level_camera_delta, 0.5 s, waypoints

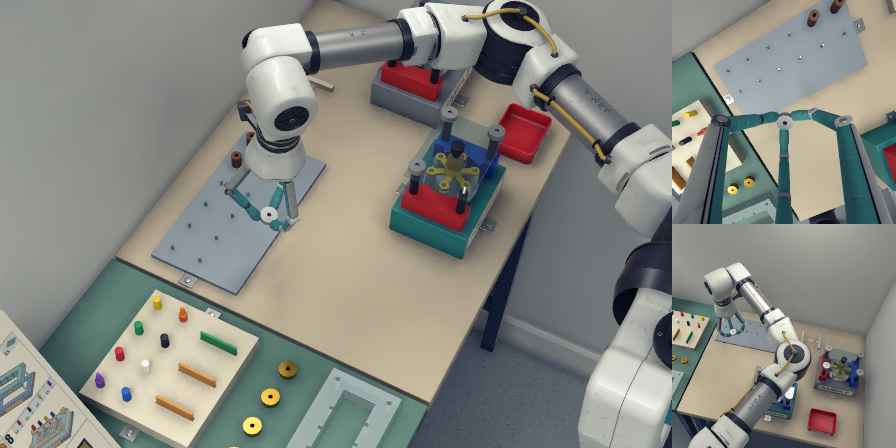R -53 1344 1035, -8 99 10, 99 7 9, 20, tips 0 -15 198, 15 9 199, -14 8 199. Base. Camera 1439, 3 80 60, 100 -4 0

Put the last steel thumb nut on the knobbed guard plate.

R589473508505393486486t500516495i477486490m522488491 B500500500
